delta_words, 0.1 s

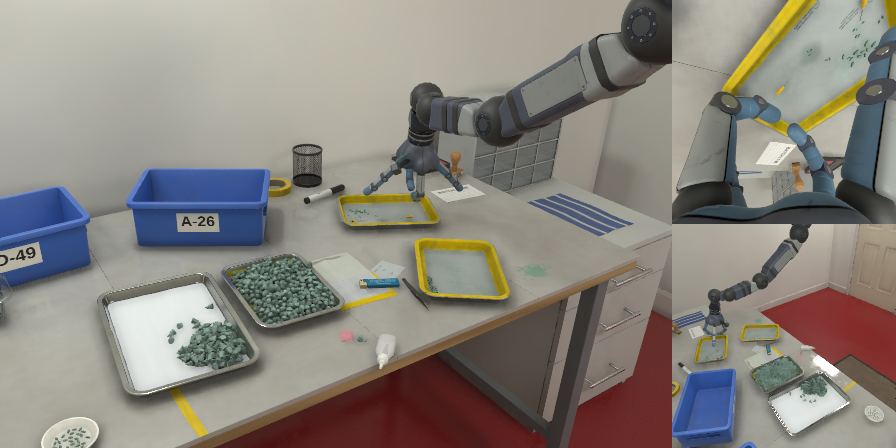R 197 609 1400, -3 98 20, -12 -20 97, 16, tips 0 -16 133, 111 0 132, 0 16 133, -114 0 129. Base. Camera 1427, 1 44 90, 100 -2 0

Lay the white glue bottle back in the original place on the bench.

R up 21 tipaway 0t500500500i504500496m500500500r500500500 B500500500
